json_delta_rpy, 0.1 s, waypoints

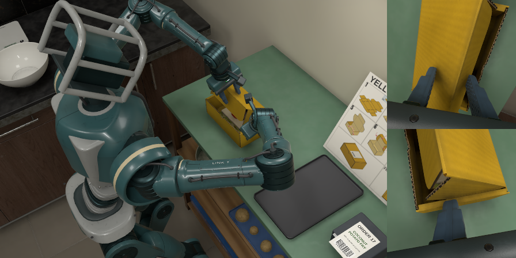R 483 -71 84, 20 53 -82, 97 0 24, 0. L 481 51 145, 25 0 -97, -97 -1 -25, 46. Base. Camera -128 -897 1243, 29 61 -74, 85 -52 -10

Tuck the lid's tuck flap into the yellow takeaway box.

{"right": {"position": {"x": -0.6, "y": 1.2, "z": -8.3}, "rotation": {"roll": -0.6, "pitch": 0.2, "yaw": -0.1}}, "left": {"position": {"x": -10.4, "y": 0.2, "z": -21.2}, "rotation": {"roll": 0.1, "pitch": -10.6, "yaw": 0.0}, "grip": 0.41}, "base": {"forward": -0.2, "left": 0.0, "turn_left": 0.0}}
